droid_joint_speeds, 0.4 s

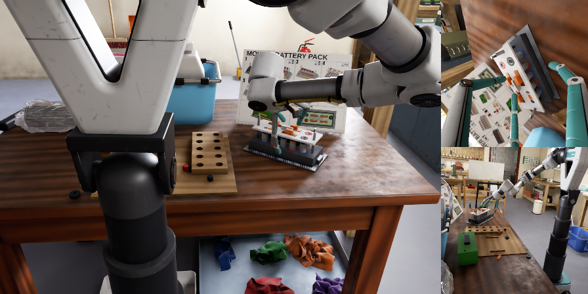R joints 36 56 -74 114 9 -79 -21, 576 -344 126, 56 -34 -76, 12 93 -34, 88, tips 0 -28 199, 81 47 199, -25 15 199. Torso joints 480. Base. Camera -447 -154 596, 88 2 -47, 3 -100 0

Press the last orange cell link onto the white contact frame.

[0.00, 0.00, 0.00, 0.01, 0.00, -0.01, 0.00, 0.50, 0.000, 0.000, 0.000, 0.000, 0.000, 0.000, 0.000, 0.000, 0.000, 0.000, 0.000, 0.000, 0.000]
